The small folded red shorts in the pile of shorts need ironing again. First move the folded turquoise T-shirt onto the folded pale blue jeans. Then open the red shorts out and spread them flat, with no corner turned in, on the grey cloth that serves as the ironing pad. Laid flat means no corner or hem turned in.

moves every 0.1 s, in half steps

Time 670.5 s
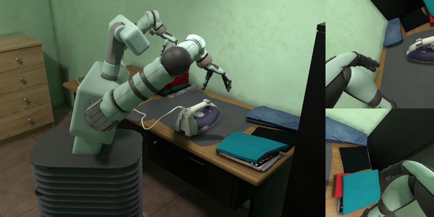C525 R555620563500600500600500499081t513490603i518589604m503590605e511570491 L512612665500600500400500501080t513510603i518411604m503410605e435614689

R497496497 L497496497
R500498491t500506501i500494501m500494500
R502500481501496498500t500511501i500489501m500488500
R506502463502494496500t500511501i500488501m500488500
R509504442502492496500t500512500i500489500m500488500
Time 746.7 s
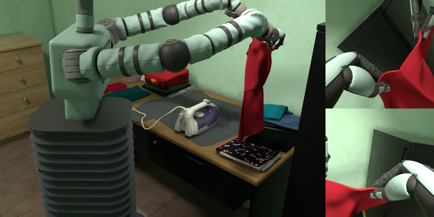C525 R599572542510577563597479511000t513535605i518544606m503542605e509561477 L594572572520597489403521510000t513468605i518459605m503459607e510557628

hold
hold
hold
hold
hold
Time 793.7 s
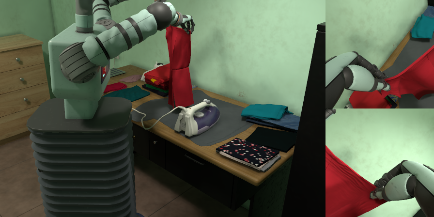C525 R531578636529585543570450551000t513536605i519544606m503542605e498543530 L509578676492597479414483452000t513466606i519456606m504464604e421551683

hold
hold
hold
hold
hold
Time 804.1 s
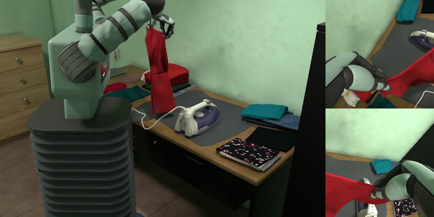C525 R504579618489595528599507515000t513536605i519545606m503542605e492530527 L485578661476595479417469454000t513466606i519456606m504464604e408552679

hold
hold
hold
hold
hold
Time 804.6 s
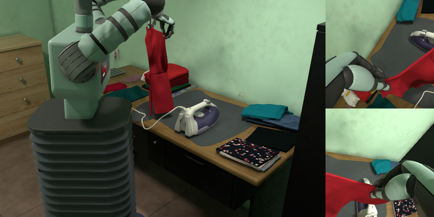C525 R504579618489595528599507515000t513536605i519545606m503542605e492530527 L485578661476595479417469454000t513466606i519456606m504464604e408552679

hold
hold
hold
hold
hold
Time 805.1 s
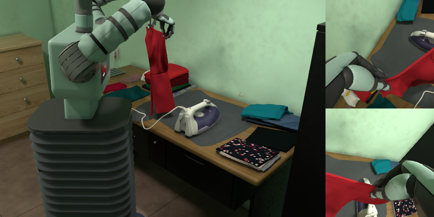C525 R504579618489595528599507515000t513536605i519545606m503542605e492530527 L485578661476595479417469454000t513466606i519456606m504464604e408552679

hold
hold
hold
hold
hold
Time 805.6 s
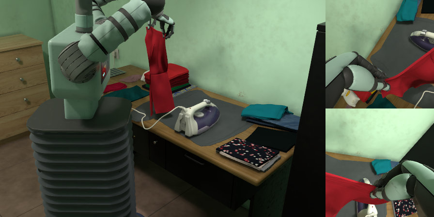C525 R504579618489595528599507515000t513536605i519545606m503542605e492530527 L485578661476595479417469454000t513466606i519456606m504464604e408552679

hold
hold
hold
hold
hold
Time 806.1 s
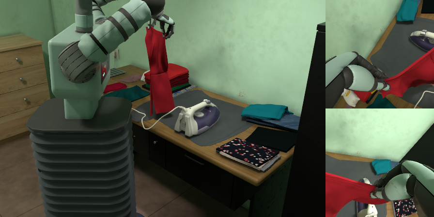C525 R504579618489595528599507515000t513536605i519545606m503542605e492530527 L485578661476595479417469454000t513466606i519456606m504464604e408552679

hold
R497502497501498498500 L497496497
R497508497502496496500 L498498495498500499500
R498516495501492494500 L499498493496498498500
R497524492502488492500 L498498490495498498500
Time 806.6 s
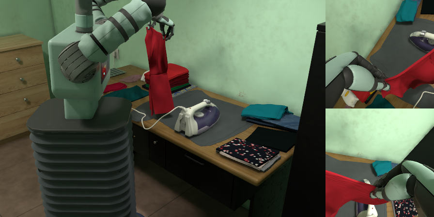C525 R504581618491596528598504518000t513536605i519545606m503542605e493531526 L485579661477595477417469453000t513466606i519456606m504464604e407552679

R497528492502488490500 L498498490495498496500
R496528494502488490500 L500496491495498496500
R495520496502490495500 L499496493495498498500
R498510495502494496500 L498498495
R500504496
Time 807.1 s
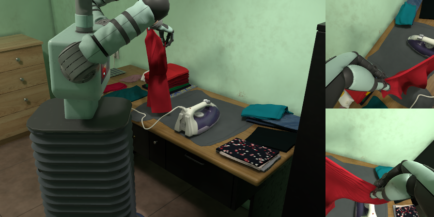C525 R504588617495595529596497528000t513536605i519545606m503542605e496534524 L486579659480594473417469453000t513466606i519456606m504464604e406552679

L497496497
Ri495467479
hold
hold
hold
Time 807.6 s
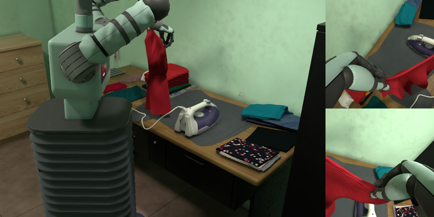C525 R504588617495595529596497528000t513536605i519545606m503542605e496534524 L486579659480594473417469453000t513466606i519456606m504464604e406552678

hold
hold
hold
hold
hold
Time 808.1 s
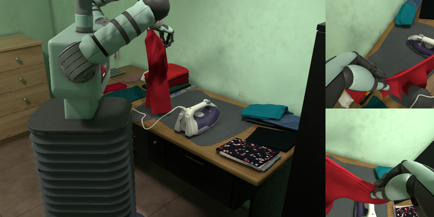C525 R504588617495595529596497528000t513536605i519545606m503542605e496534524 L486579659480594473417469453000t513466606i519456606m504464604e406552678

hold
hold
hold
hold
hold
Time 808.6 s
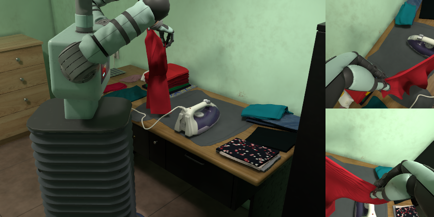C525 R504588617495595529596497528000t513536605i519545606m503542605e496534524 L486579659480594473417469453000t513466606i519456606m504464604e406552678

hold
hold
hold
hold
hold
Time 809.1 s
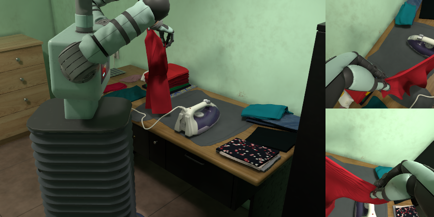C525 R504588617495595529596497528000t513536605i519545606m503542605e496534524 L486579659480594473417469453000t513466606i519456606m504464604e406552678

hold
hold
hold
hold
hold
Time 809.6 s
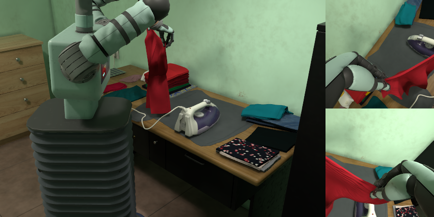C525 R504588617495595529596497528000t513536605i519545606m503542605e496534524 L486579659480594473417469453000t513466606i519456606m504464604e406552678

hold
hold
hold
hold
hold
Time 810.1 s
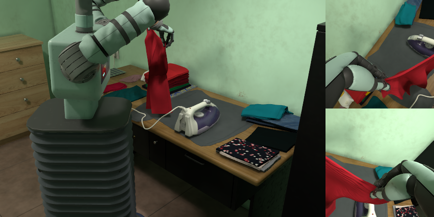C525 R504588617495595529596497528000t513536605i519545606m503542605e496534524 L486579659480594473417469453000t513466606i519456606m504464604e406552678

hold
hold
hold
hold
hold
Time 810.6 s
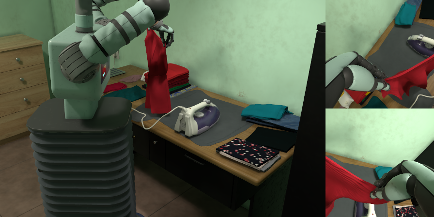C525 R504588617495595529596497528000t513536605i519545606m503542605e496534524 L486579659480594473417469453000t513466606i519456606m504464604e406552678

hold
hold
hold
hold
hold
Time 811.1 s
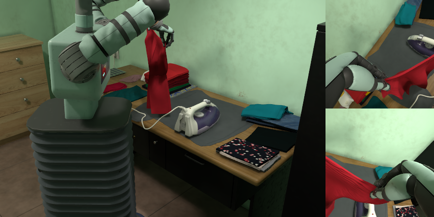C525 R504588617495595529596497528000t513536605i519545606m503542605e496534524 L486579659480594473417469453000t513466606i519456606m504464604e406552678

hold
hold
hold
hold
hold
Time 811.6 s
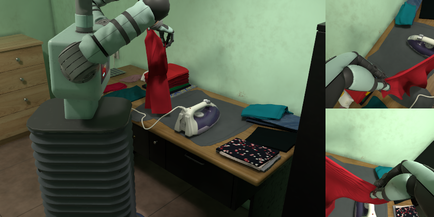C525 R504588617495595529596497528000t513536605i519545606m503542605e496534524 L486579659480594473417469453000t513466606i519456606m504464604e406552678

hold
hold
hold
hold
hold
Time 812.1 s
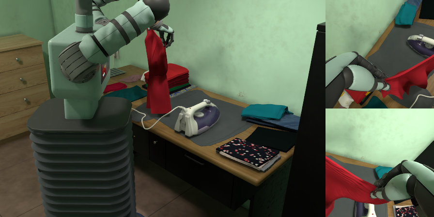C525 R504588617495595529596497528000t513536605i519545606m503542605e496534524 L486579659480594473417469453000t513466606i519456606m504464604e406552678

hold
hold
hold
hold
hold
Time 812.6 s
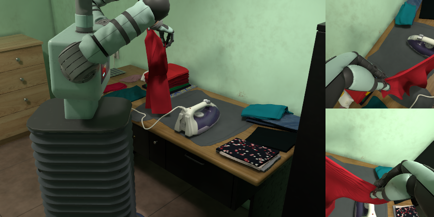C525 R504588617495595529596497528000t513536605i519545606m503542605e496534524 L486579659480594473417469453000t513466606i519456606m504464604e406552678

hold
R496498494 L500496496
R494498489 L504496491499502497500
R493498481499502497500 L507496485500506496500
R491498476499506497500e500494491 L508496482500506496500
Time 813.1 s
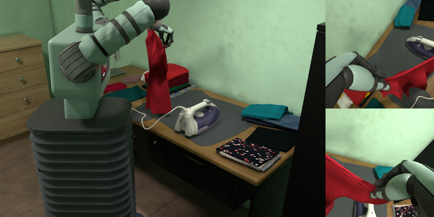C525 R503588615496596529596496527000t513536605i519545606m503542605e496533523 L487579657481594473416470455000t513466606i519456606m504464604e407552679

R489496471499506497500e501494487 L513496477500508496500
R487496466499506497500 L515496476500508496500
R485498465498508499500 L518496475499510493500
R485500467496510498500 L521498474499512493500
R483500470497512497500 L521498474500512496500
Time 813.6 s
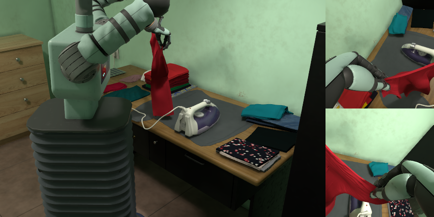C525 R500589606500596528598495520000t513536605i519545606m503542605e495530519 L492579651483595474411474463000t513466606i519456606m504464604e412552681

R482498472497514497500 L520498476500512496500
R483500475498514499500 L519498478500512496500
R484500477498512499500 L515498481502510496500
R489498482498510499500 L509498484502508496500
R491498487498506499500 L505498489
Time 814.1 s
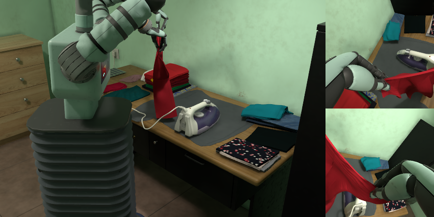C525 R497589601504596527599493508000t513536605i519545606m503542605e492526519 L497580646483596477407477472000t513466606i519456606m504464604e418551683

L502496495
hold
L496496498500502500500
L497496497
hold
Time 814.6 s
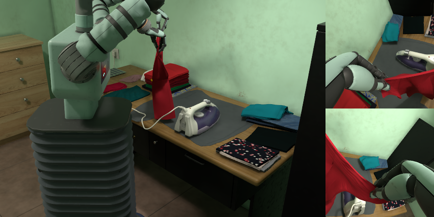C525 R496589600505596526599493508000t513536605i518545606m503542605e492526519 L498580646483596477406477473000t513466606i519456606m504464604e419551683

hold
hold
hold
hold
hold
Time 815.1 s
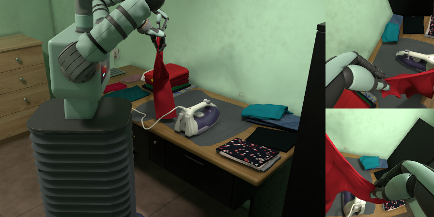C525 R496589600505596526599493508000t513536605i518545606m503542605e492526519 L498580646483596477406477473000t513466606i519456606m504464604e419551683

hold
hold
hold
hold
hold
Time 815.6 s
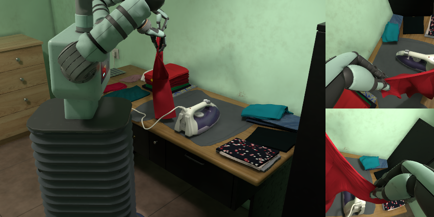C525 R496589600505596526599493508000t513536605i519545606m503542605e492526519 L498580646483596477406477473000t513466606i519456606m504464604e419551683

hold
hold
hold
hold
hold
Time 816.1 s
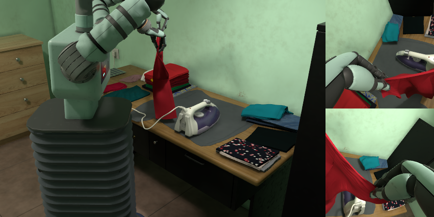C525 R496589600505596526599493508000t513536605i519545606m503542605e492526519 L498580646483596477406477473000t513466606i519456606m504464604e419551683

hold
hold
hold
hold
hold
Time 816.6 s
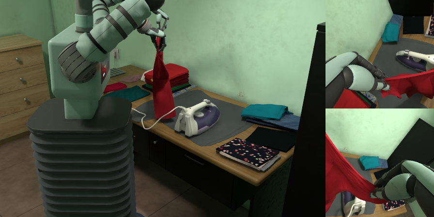C525 R496589600505596526599493508000t513536605i519545606m503542605e492526519 L498580646483596477406477473000t513466606i519456606m504464604e419551683

hold
hold
hold
hold
hold
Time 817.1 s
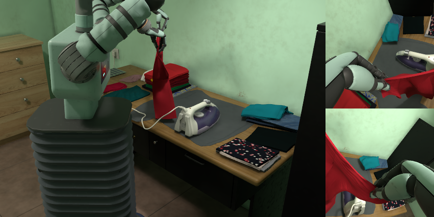C525 R496589600505596526599493508000t513536605i519545606m503542605e492526519 L498580646483596477406477473000t513466606i519456606m504464604e419551683

hold
hold
hold
hold
hold
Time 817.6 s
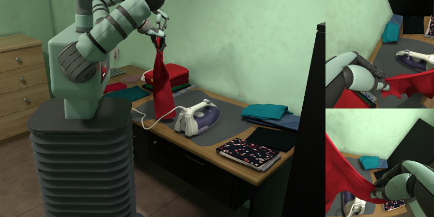C525 R496589600505596526599493508000t513536605i519545606m503542605e492526519 L498580646483596477406477473000t513466606i519456606m504464604e419551683

hold
R500502500 L498498499
R504506502501498498500 L501502503499498497500
R506512505502496496500 L504508506
R509518509502494496500 L504512511499498497500
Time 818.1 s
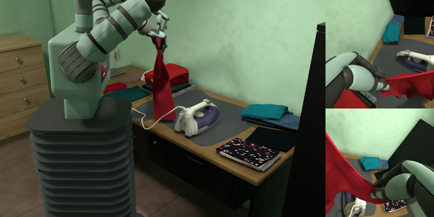C525 R497591601505596527599492509000t513536605i519545606m503542605e493527519 L498581647484596477406478472000t513466606i519456606m504464604e418551683

R514522513503492497500 L505514513500498496500
R517524516504492495500 L507516514501498494500e491512500
R520522518502490495500 L508516517501496494500
R521518521503490493500 L506512520501496494500
R523514522505490494500 L506510520502496492500
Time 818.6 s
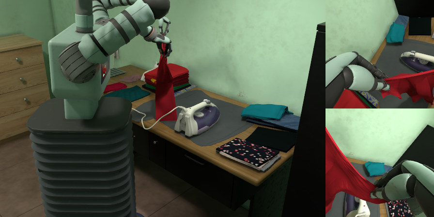C525 R503598607507595530598487517000t513536605i519545606m503542605e496533522 L501586652490597476406483470000t513466606i519456606m504464604e416553683

R525512522505488494500 L506508520502496492500
R528510521505488494500 L505508522503496493500
R529510522506488492500 L505508522503494493500
R527510523506488492500 L506510520502494492500
R527508523505488494500 L506508520502496492500
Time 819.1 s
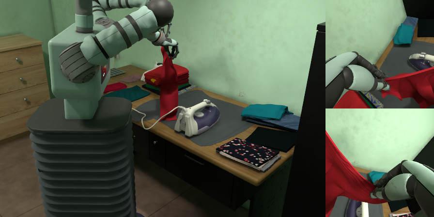C525 R511601614509593535594481527000t513536605i519545606m503542605e499539523 L504590658498597478407490465000t513466606i519456606m504464604e412555682

R524508520505490494500 L504506520501496494500
R518506517505492494500 L501506516502496495500
R512504512504494495500 L499504511502498495500
R508500506502496496500 L500500504
hold
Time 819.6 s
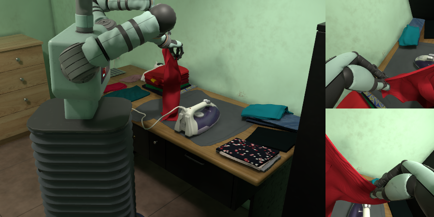C525 R516604619511592538591476533000t513536605i519545606m503542605e501544524 L505592663503598479407495463000t513466606i519456606m504464604e410555681

hold
R499498497
hold
hold
hold
